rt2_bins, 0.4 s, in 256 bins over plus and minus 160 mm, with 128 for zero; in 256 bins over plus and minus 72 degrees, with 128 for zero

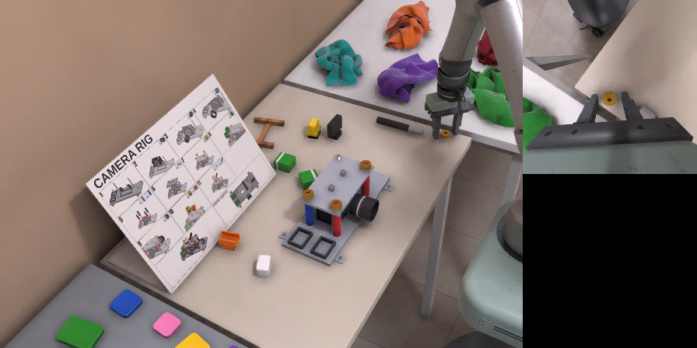R 351 -304 18, 0 0 -100, 70 71 0, 43. Base. Camera -24 941 1063, 47 -57 -68, -83 -55 -10

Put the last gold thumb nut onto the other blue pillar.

0 128 128 125 128 128 128 156 128 128 128
